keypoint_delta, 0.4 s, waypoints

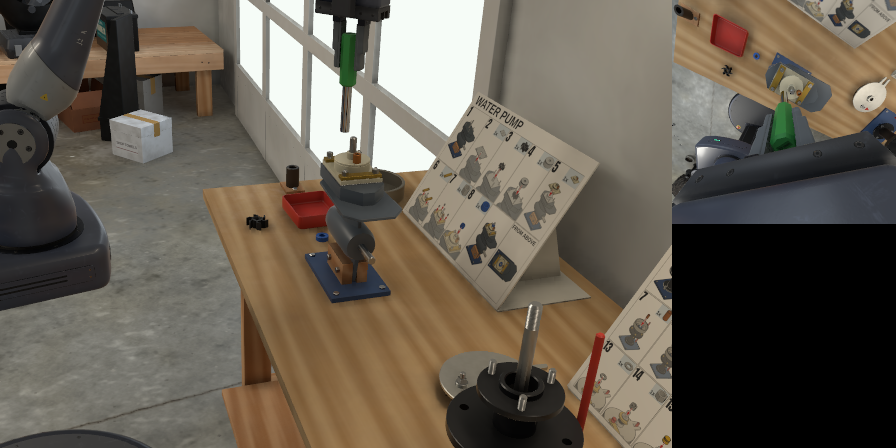R 35 303 1246, -1 100 0, 89 1 -45, 25. Base. Camera 700, 2 43 90, 100 -4 0

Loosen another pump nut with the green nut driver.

R522497482539500499465499501 B500500500
